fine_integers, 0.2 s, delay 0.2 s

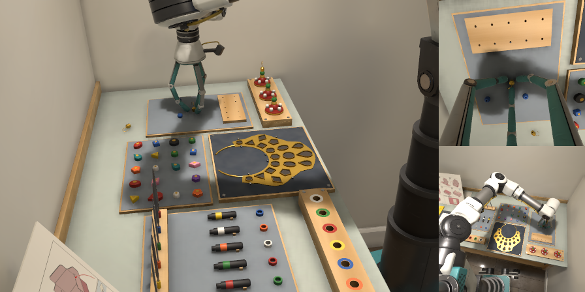R -440 -481 20, 0 0 -100, 71 -71 0, 23, tips 0 -18 199, 16 9 199, -16 9 199. Base. Camera 787 -716 658, -83 21 -53, 27 96 -4
-43999,-48066,1965,-29008,-12008,-44,2287,0,-1775,19945,1568,885,19920,-1551,865,19911,0,0,0

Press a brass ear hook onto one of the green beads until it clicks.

-43989,-48077,1960,-28951,-12128,-73,1427,0,-1273,19944,1168,685,19920,-1151,665,19911,4,1,1
